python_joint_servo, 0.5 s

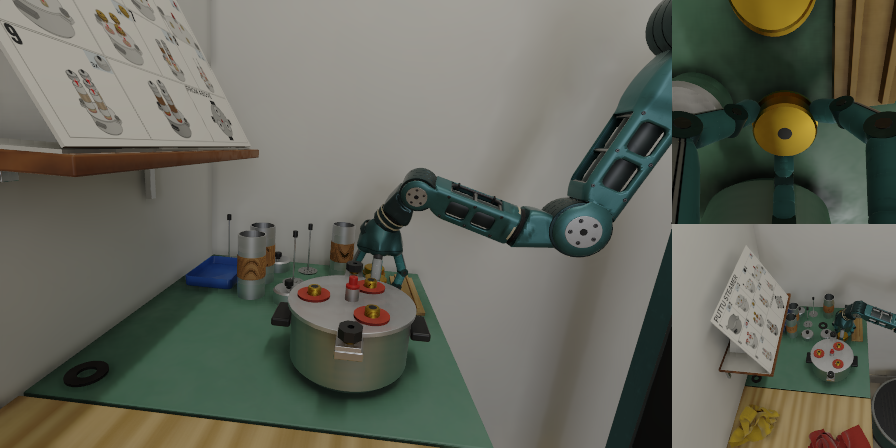R joints 11 12 93 -19 -70 -151, 496 -116 41, 0 0 -100, -77 64 0, 48, tips 0 -31 152, 28 16 152, -28 16 152. Torso joints 726. Base. Camera 576 568 341, 2 -97 -22, -100 -4 7
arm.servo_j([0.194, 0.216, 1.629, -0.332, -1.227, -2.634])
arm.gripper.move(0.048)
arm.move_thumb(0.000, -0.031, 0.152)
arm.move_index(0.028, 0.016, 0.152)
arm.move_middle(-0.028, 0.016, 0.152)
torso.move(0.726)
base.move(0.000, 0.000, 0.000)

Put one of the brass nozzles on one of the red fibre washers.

arm.servo_j([0.194, 0.222, 1.671, -0.327, -1.273, -2.651])
arm.gripper.move(0.033)
arm.move_thumb(0.000, -0.018, 0.148)
arm.move_index(0.013, 0.008, 0.146)
arm.move_middle(-0.012, 0.007, 0.145)
